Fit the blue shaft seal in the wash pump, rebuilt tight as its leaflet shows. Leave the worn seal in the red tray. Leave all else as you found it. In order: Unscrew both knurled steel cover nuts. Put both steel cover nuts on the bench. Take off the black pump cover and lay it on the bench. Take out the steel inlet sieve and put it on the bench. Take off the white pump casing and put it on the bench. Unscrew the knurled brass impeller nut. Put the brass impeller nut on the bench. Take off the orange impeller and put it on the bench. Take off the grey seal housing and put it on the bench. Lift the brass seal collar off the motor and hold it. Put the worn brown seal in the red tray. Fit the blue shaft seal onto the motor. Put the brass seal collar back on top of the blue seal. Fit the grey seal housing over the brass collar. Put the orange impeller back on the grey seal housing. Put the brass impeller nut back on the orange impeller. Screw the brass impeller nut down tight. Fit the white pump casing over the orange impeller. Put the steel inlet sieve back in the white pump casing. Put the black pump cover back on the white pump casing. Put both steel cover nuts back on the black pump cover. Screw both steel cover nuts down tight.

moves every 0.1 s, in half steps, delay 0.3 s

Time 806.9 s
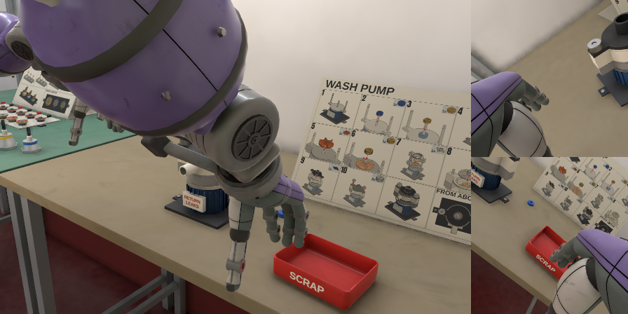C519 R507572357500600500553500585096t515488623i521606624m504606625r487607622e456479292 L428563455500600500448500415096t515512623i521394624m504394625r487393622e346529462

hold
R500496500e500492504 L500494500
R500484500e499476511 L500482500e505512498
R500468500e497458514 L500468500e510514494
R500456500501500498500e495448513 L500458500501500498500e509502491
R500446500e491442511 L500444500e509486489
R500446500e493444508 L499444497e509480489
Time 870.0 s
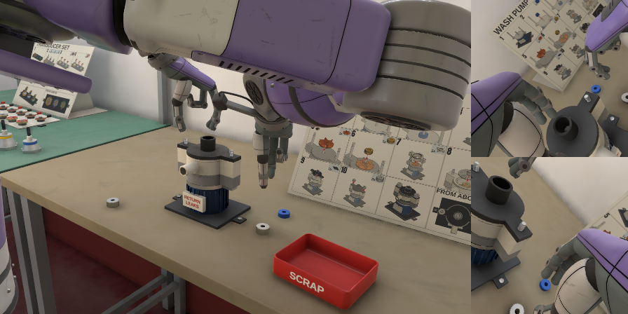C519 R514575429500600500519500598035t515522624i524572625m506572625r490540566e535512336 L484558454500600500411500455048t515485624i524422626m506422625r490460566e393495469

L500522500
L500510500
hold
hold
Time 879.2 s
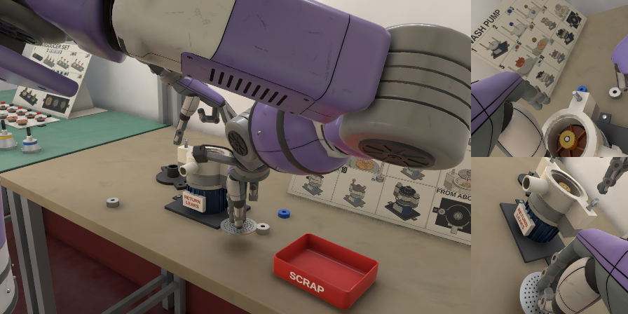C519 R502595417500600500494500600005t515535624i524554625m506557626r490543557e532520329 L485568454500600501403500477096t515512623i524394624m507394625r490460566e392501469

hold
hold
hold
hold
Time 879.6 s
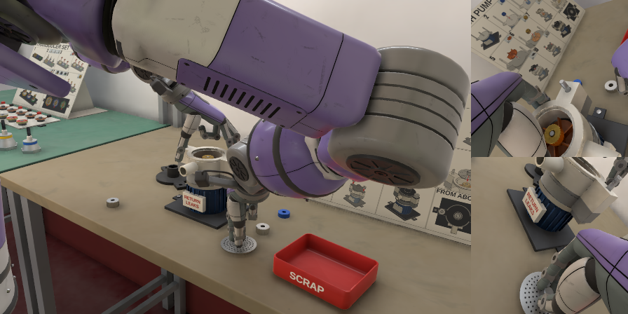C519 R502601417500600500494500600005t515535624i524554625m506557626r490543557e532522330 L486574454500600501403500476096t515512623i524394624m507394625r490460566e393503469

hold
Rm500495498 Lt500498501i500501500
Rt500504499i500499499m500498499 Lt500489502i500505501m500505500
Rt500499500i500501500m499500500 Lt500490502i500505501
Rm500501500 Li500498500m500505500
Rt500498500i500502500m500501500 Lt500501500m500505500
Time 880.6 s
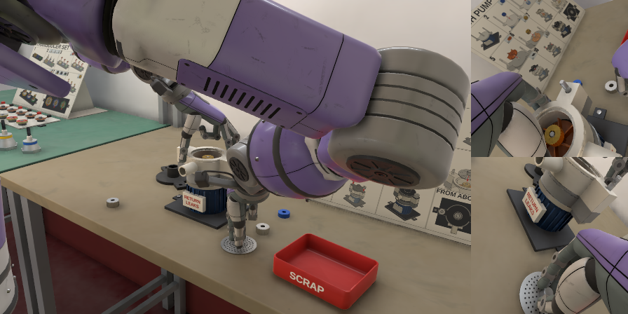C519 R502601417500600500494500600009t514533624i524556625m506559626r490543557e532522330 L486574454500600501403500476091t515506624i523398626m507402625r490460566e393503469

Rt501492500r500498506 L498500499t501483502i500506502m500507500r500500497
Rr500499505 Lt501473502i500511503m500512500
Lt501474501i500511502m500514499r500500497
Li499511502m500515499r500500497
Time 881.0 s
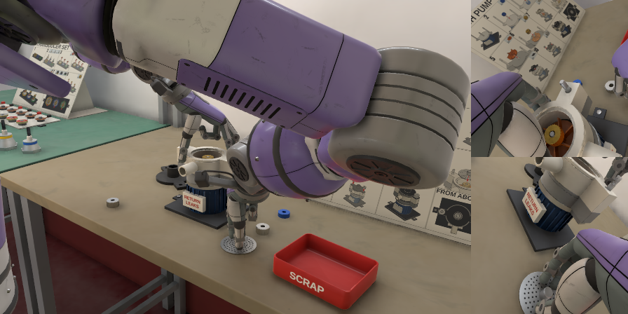C519 R502601417500600500494500600031t514523625i524569625m506569625r490541562e532522330 L486574454500600501403500476088t515504625i523399626m506404625r490460566e393503469

R500492500e503490502 L501490498m500516499
R500476500e507482499 L500470500t501476500r500500497
R500454500 L500452500r500499497
R499436497 L500446500
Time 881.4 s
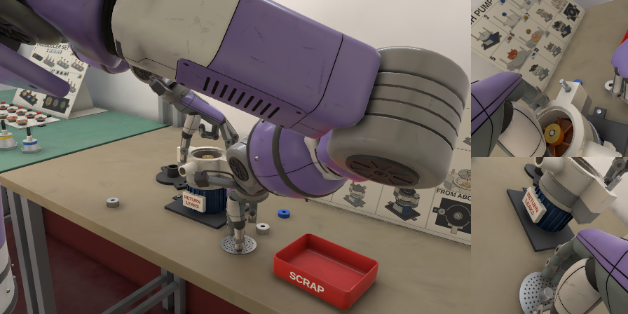C519 R502601417500600500494500600035t515521624i524572625m507572625r490540566e532521330 L485574454500600501403500476083t515501625i523402627m506404625r490460561e393503469

R500420500 L500446500
R500414500 L500452500i499508502r500499498
R500426500 L502468501
R500442500 L500484500
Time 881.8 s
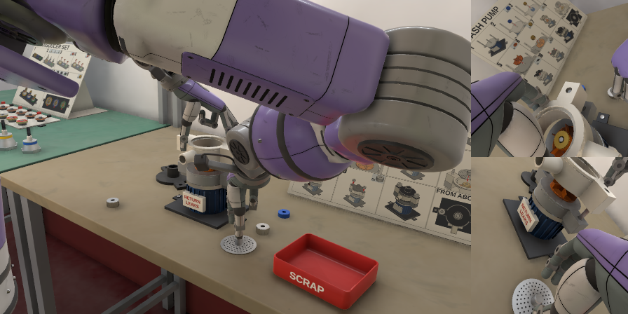C519 R502590417500600500494500600036t515521624i524572625m507572625r490540566e534515328 L486564454500600501403500476083t515501625i523402627m506404625r490459558e391497469

R500468500
Lm500515499r500499499
R500498500
hold
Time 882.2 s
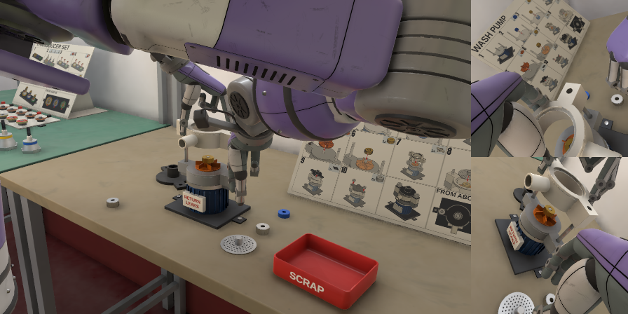C519 R502575417500600500494500600036t515521624i524572625m507572625r490540566e535510326 L485559454500600501403500476083t515501625i523401627m506405625r490458556e391495469

hold
R499486502500510500500 L490494506498502499500e488488500
R497466505500526500500 L473484512498504499500
R491448520500548500500e504496534 L445480524500506500500
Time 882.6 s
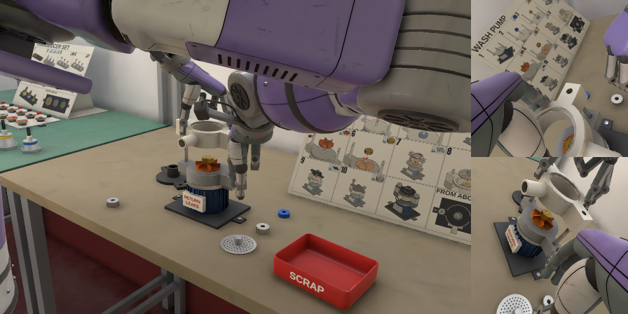C519 R502575417500600500494500600036t515521624i524572625m507572625r490540566e535510326 L485559454500600501403500476083t515501625i523401627m506405625r490457555e391495470

R479442541500566500500e504504580 L421488534500508500500
R471446564500576500500e494514625 L405498543500508500500
R464462581500582500500e477524661 L398504546500510500500
R462482589499582497500e455528672 L402512544499510502500
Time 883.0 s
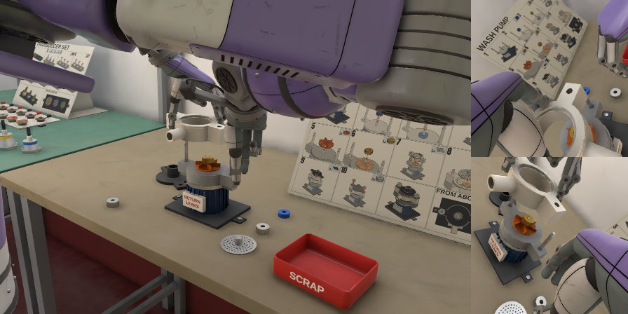C519 R500565421500600500525500597036t515521624i524572625m507572625r490540566e535509334 L475556458500600500402500480083t515501625i523401627m506405625r490457555e379492470

R460494592499582497500e430528670 L403524542499510502500
R458510591499584497500e412528657 L408538542500510500500t500475501
R458526584498582499500e406508640 L415556537500510500500
R466542568500574500500e414492612 L427574532499510502500
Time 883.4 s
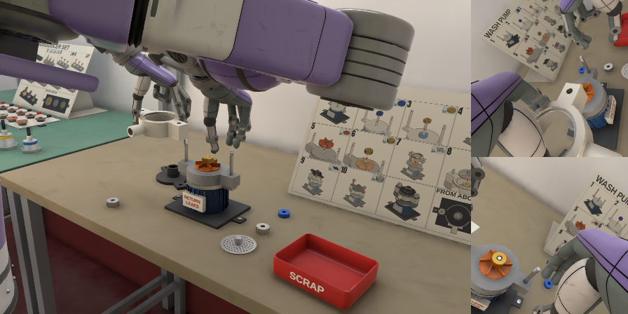C519 R493560439499600500575500566036t515521624i524572625m507572625r490540566e527515368 L454559468500600501401500487083t515501625i523401627m506405625r490457555e357493466

R480548544501562498500e432486577 L441584527499510502500
R491548520501540498500e458492543 L458594518500510500500
R498540508e479492521 L471600511500510500500
R502526501500504500500e494492506 L483594506502510501500
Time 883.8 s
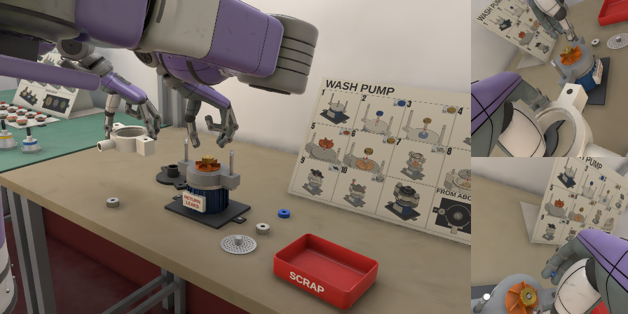C519 R486568453499600499598501518036t515521625i524572625m507572625r490540566e509515391 L438574475500600500400500495083t514501625i523402627m506405625r490457555e347498462

R500512500e499494502 L494578503502508501500
L497554501
L498538499
L500518500
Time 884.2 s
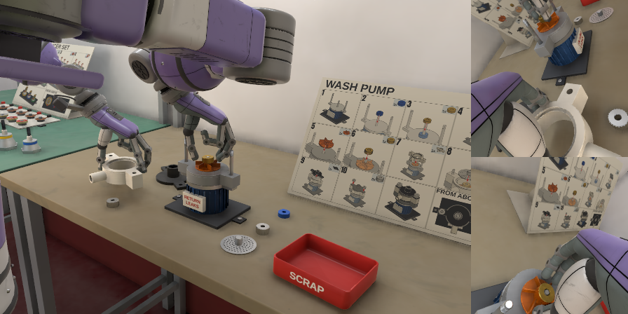C519 R485574454500600500600500510036t515521625i524572625m507572625r490540566e507513394 L434595476500600500400500502083t514501625i523402627m506405625r490457555e350505463

hold
hold
Rt500501500 Lt501476501i499508502m501513500
Rt500506500i500496500m500496500 L500500500t500489501i500504501m501506500
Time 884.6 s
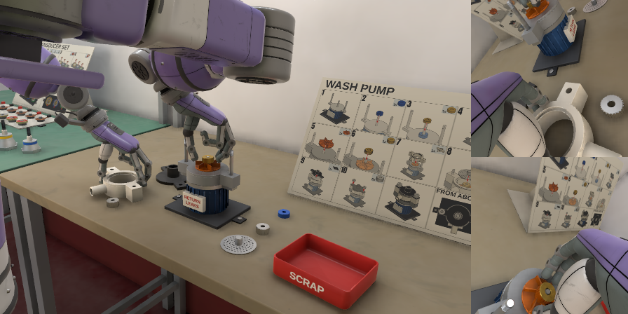C519 R485574454500600500599500510036t515521625i524572625m507572625r490540566e507513394 L434598476500600500400500502083t514502625i523401627m506405625r490457555e352507463

Lt500501500i501500500m499500500
R500500500500498500500t500505500i500496500m500495500 Li500499500m500499500
Rt500505500i500496500m500495500 Lt500501501m500498500
Rt500504500i500496500m500495500 Lt500501501m500498500
Rt500504500i500496500m500495500 L500498500t500502500m500497500
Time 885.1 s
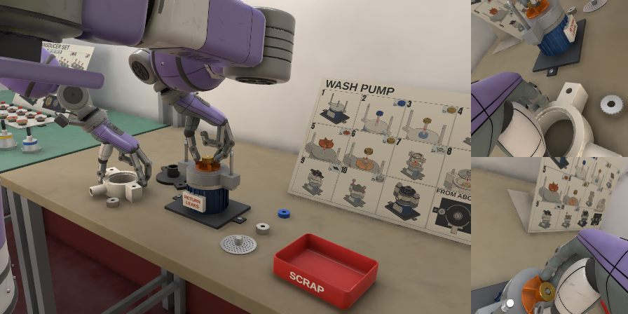C519 R485574454500600500599500511026t515527625i524568625m507568625r490540566e507513394 L434598476500600500400500502087t514504625i524400626m506404626r490457555e352507463

R500500500500498500500t500504500i500496500m499500500 L500488500
R500500500500496500500t499500500i500496500m500501500 L500472500
R500500500500494500500t499502499i499500500m500499499 L499452502t500502500i500498500m500496500r500501503
R500500500500490500500t500511497i499496499m500494498r500500499 L502436501i500496499r500502506
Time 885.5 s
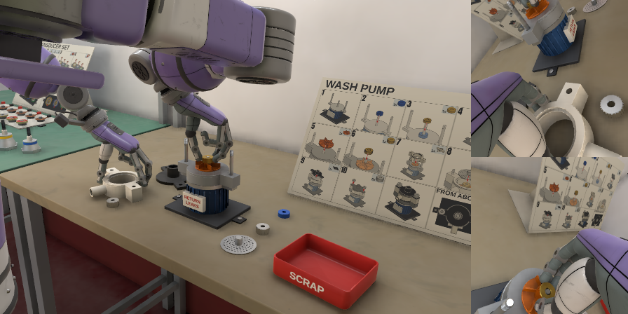C519 R485574454500600500599500511018t516530625i524563625m506564626r490540566e507513393 L434597476500600500400500502092t514507625i523400626m506400626r490457555e351507463

R500500500500482500500t502521493i498492497m499490496r500500497 L500424500t501503499m500497499r500503507
R500500500500474500500t502523492i498489496m499489496 L500424500r500501506
R501498498501462498500t501522492r500500497 L500438500r500500504e485476494
R501498498502446501500t501522492m500489496r500500497 L500458500e490480497
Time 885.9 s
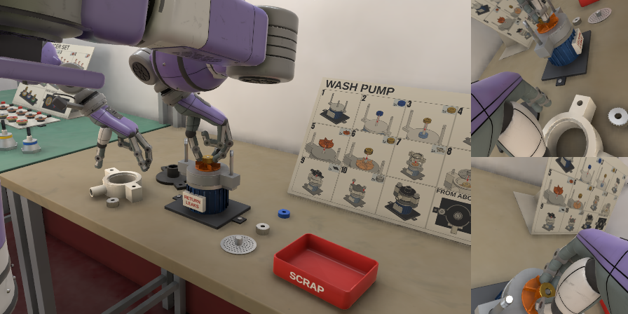C519 R485574454500600499598500520016t516532624i524562625m506563625r490540564e508513392 L434585477500600501400500502096t514509624i523397625m506397626r490459561e347502462

R503498499502426501500t501524491i499489496 L501478498r500500502
R503498499500408500500t501525490i499488496m500488495r500500497e556470444 L501494498
R502498501500398500500i499489496m500489495
R502498501500394500500r500501497e550466434
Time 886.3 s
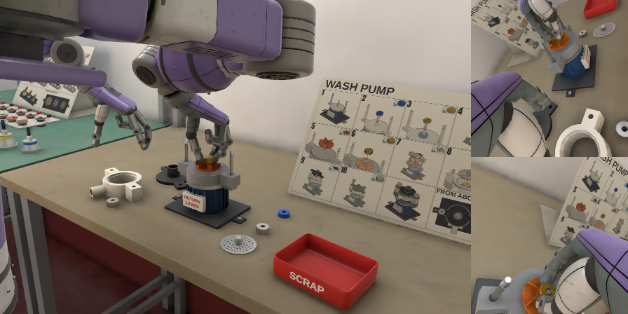C519 R485574454500600500583500556015t516532624i523561625m506562625r490540560e516510386 L434575476500600500400500502096t515510623i523396625m506396625r490459565e344498461

R502498501502394501500
R502500501501398503500e530460459
R502498501501414503500t500525490r500501499
R501498503502430501500e503452499
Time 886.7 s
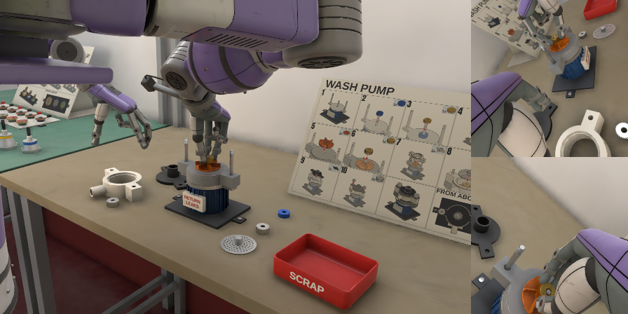C519 R485574453501600499522501597014t516532624i524561625m506562625r490541557e526503374 L434575476500600500400500502096t515510623i523396625m506396625r490460566e344498461

R501498503502438501500
R501498503500442500500
R502498505500444500500e499516502
R502498505502446501500e504556493
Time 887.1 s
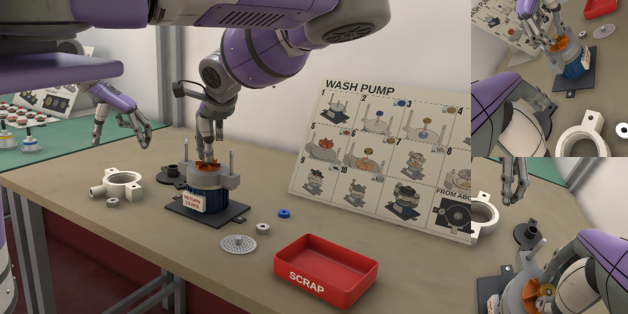C519 R485574453501600499468501595014t516532624i524561625m506563625r490542556e527494372 L434575476500600500400500502096t515510623i523396625m506396625r490460566e344498461

R500498504501446503500e499574493
R500498504502434501500e487582507
R500498504500416500500
R500498504499404502500
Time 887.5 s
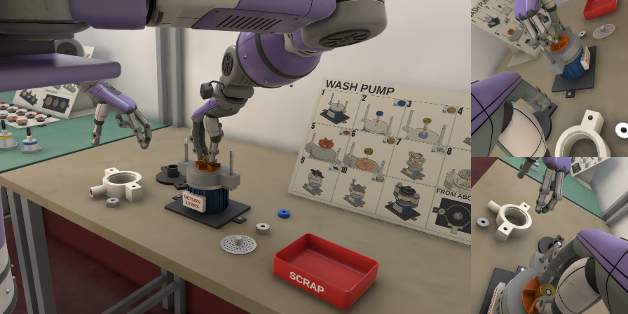C519 R486574453501600499434501575014t516532624i524560624m506562625r490542556e527501372 L434575476500600500400500502096t515510623i523396625m506396625r490460566e344498461

R499498506499398502500
R497498505501396503500
R495498504502396501500
R495498504500406500500
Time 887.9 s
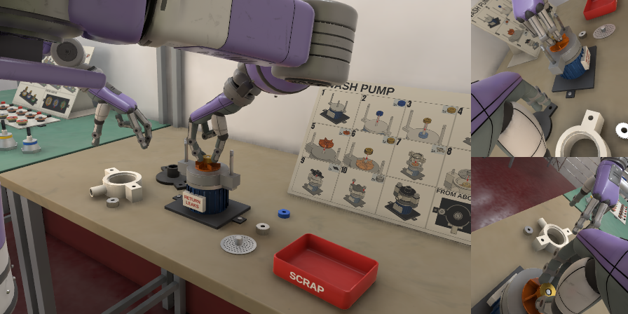C519 R486574453501600500402501518014t516532624i524561625m506562625r490542556e519512382 L434575476500600500400500502096t515510623i523396625m506396625r490460566e344498461

R494498503498424499500e414482571
R494498503498448499500
hold
hold
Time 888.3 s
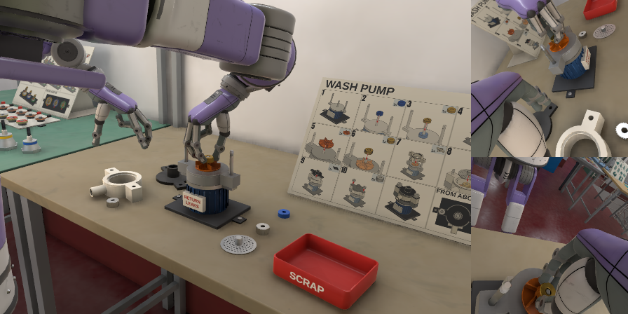C519 R486574453500600500412500453014t516532624i524561625m506562625r490542556e502511398 L434575476499600500400499502096t515510623i523396625m506396625r490460566e344498461

hold
hold
R500500500
hold
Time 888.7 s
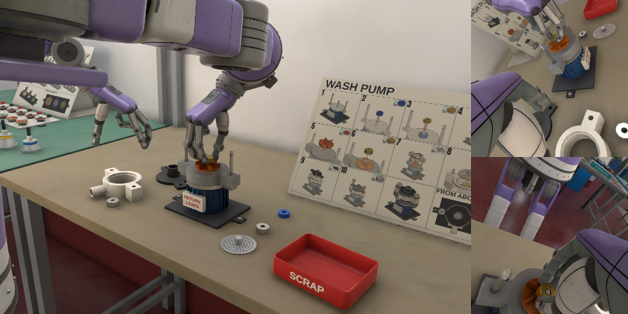C519 R486574454501600500417500445014t516532624i524561625m506562625r490542556e498510401 L434575476500600500400500502096t515510623i523396625m506396625r490460566e344498461

hold
R497500501
Rt500515495i498494498m500493497r500501500
R495498502500504500500t500503500i500499500m500499500r500501500
R494498503500512500500t500499500i500501500m500501500r500499500
R494498503499522502500t500499500i500501500m500502500r500499500
